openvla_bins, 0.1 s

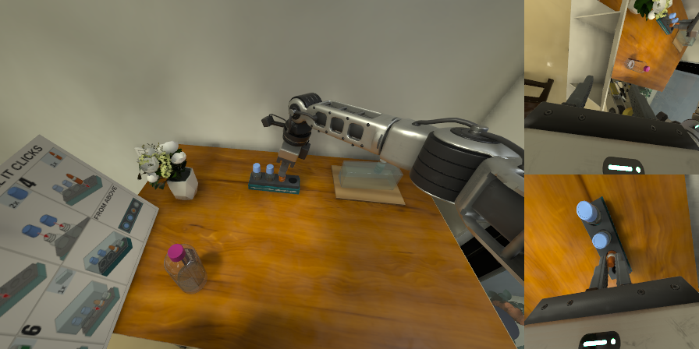R 63 -13 629, -16 66 74, 32 -67 67, 14. L -460 53 238, 49 47 74, 87 -38 -33, 64. Base. Camera 506, 0 -71 -70

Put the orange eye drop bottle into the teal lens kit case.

128 129 129 128 128 128 0 128 128 128 128 128 128 148 128 128 128
